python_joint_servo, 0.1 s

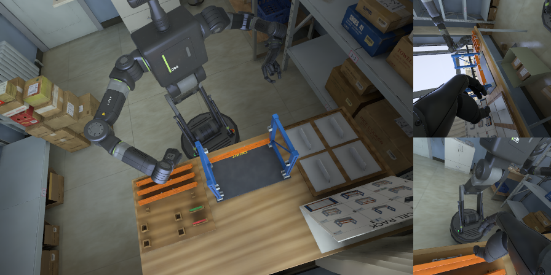R joints 86 50 -105 81 124 -94 -103, 373 -297 98, -18 -16 -97, -70 71 2, 32, tips 15 23 125, 24 70 126, 6 70 126, -10 40 66, -22 39 60. L joints -31 47 41 127 98 -64 -103, 339 359 174, 77 0 -64, 0 100 0, 24, tips 15 -27 124, 24 -67 125, 6 -66 125, -10 -40 66, -21 -39 60. Torso joints 365. Base. Camera 886 -177 1069, -47 8 -88, 51 84 -19
right.servo_j([1.508, 0.873, -1.832, 1.410, 2.163, -1.647, -1.805])
right.gripper.move(0.032)
right.move_thumb(0.015, 0.023, 0.125)
right.move_index(0.024, 0.070, 0.126)
right.move_middle(0.006, 0.070, 0.126)
right.move_ring(-0.010, 0.040, 0.066)
right.move_little(-0.022, 0.039, 0.060)
left.servo_j([-0.544, 0.829, 0.722, 2.222, 1.710, -1.120, -1.804])
left.gripper.move(0.024)
left.move_thumb(0.015, -0.027, 0.124)
left.move_index(0.024, -0.067, 0.125)
left.move_middle(0.006, -0.066, 0.125)
left.move_ring(-0.010, -0.040, 0.066)
left.move_little(-0.021, -0.039, 0.060)
torso.move(0.365)
base.move(0.000, 0.000, 0.000)

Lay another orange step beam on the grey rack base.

right.servo_j([1.523, 0.834, -1.889, 1.338, 2.056, -1.755, -2.067])
right.move_index(0.024, 0.071, 0.126)
right.move_little(-0.022, 0.040, 0.059)
left.servo_j([-0.545, 0.826, 0.717, 2.220, 1.708, -1.118, -1.808])
left.move_thumb(0.015, -0.028, 0.124)
left.move_index(0.023, -0.067, 0.125)
left.move_middle(0.007, -0.066, 0.125)
left.move_ring(-0.011, -0.040, 0.066)
torso.move(0.367)
